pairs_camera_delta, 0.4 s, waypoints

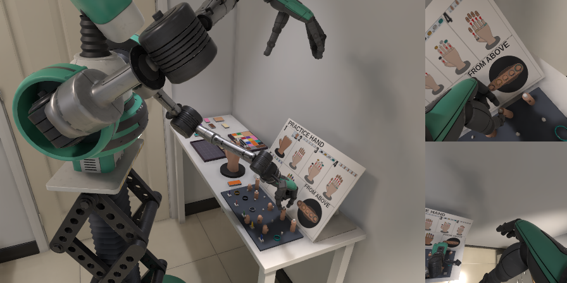R 194 -220 763, -1 88 47, 100 4 -4, 96, tips 15 -12 123, 21 106 124, 4 106 125, -13 107 122, -28 104 102. L 257 230 1115, -1 89 46, -93 16 -33, 8, tips 15 -30 125, 15 -64 125, 7 -43 74, -10 -40 66, -21 -39 59. Base. Camera 792, 1 -88 -47

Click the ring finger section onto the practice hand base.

R: position x=+0 y=+0 z=+0 | L: position x=+0 y=+2 z=+2 rotation rx=+0.0 ry=+0.0 rz=-0.1 grip=-1 thumb thumb_x=+0 thumb_y=-3 thumb_z=+0 index index_x=+0 index_y=+2 index_z=+0 middle middle_x=+0 middle_y=+0 middle_z=+0 little little_x=+0 little_y=+0 little_z=+0 | base forward=+0 left=+0 turn_left=+0.0
